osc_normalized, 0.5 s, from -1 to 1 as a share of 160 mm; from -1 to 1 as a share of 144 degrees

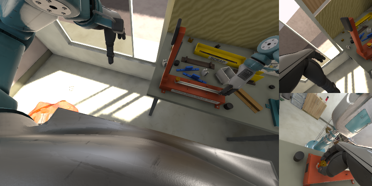R 456 -349 884, 1 -1 -100, -82 58 -1, 18, tips 15 28 125, 24 60 126, 7 61 126. L 387 158 1107, 0 0 -100, -100 0 0, 96, tips 15 12 123, 21 -106 124, 4 -106 125. Base. Camera 121 14 1360, 42 10 -90, 24 -97 0

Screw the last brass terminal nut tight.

[0.013, 0.000, -0.001, 0.001, 0.000, -0.408, 0.94, 0.002, 0.018, -0.009, -0.002, -0.014, -0.006, -0.002, -0.007, -0.007, 0.000, 0.000, 0.000, 0.000, 0.000, 0.000, -1.00, 0.000, 0.000, 0.000, 0.000, 0.000, 0.000, 0.000, 0.000, 0.000, 0.000, 0.000, 0.000]
